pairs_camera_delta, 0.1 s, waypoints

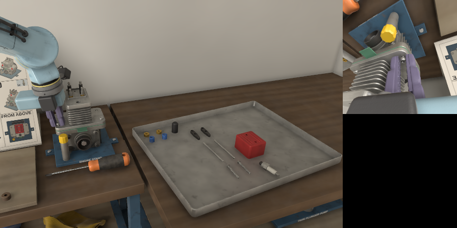R -281 17 794, 6 81 58, -99 11 -6, 9. Base. Camera 507, 3 -88 -48

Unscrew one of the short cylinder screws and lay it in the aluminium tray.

position x=+0 y=-1 z=+2 rotation rx=-1.0 ry=-15.9 rz=-11.7 grip=-9 | base forward=+0 left=+0 turn_left=-0.1
